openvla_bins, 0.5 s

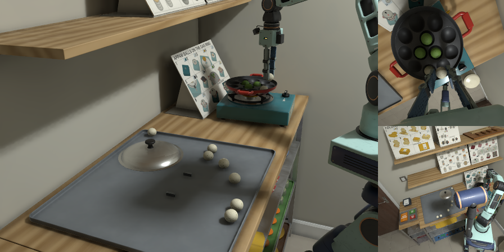R 336 -221 1546, 3 93 38, 62 -31 72, 32. Base. Camera 595, -2 -92 -39

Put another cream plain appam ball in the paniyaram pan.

129 148 142 128 128 128 59 128 128 128
